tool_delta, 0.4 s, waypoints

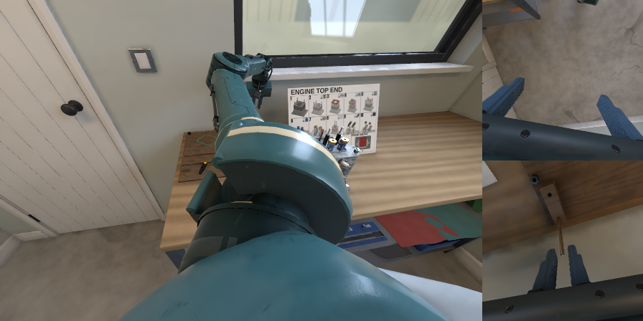R 75 306 790, -3 93 36, -100 0 -7, 18. L -459 230 -36, 0 100 0, -22 0 -98, 110. Base. Head -77 40. Camera 455, 0 64 77, 100 0 0

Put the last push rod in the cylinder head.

R504500509500501501500 L500500500 B500500500 E501500
